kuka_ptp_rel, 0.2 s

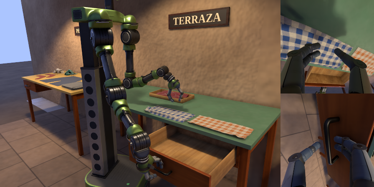R joints 45 27 46 5 -74 -112, 494 -489 696, 29 64 -71, 29 65 71, 34, tips 0 -26 145, 12 26 147, -12 26 147. L joints -17 -9 126 -8 -68 -165, 474 113 893, 16 -7 -98, 99 -5 16, 36, tips 0 27 146, 12 -26 146, -12 -26 146. Torso joints 617. Base. Camera 761 -1368 1355, -35 90 -26, 94 35 -4

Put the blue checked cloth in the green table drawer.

R: PTP_REL {A1 0.16, A2 0.10, A3 0.15, A4 -0.01, A5 -0.26, A6 -0.13}
R: GRIP(34.3)
L: GRIP(35.9)
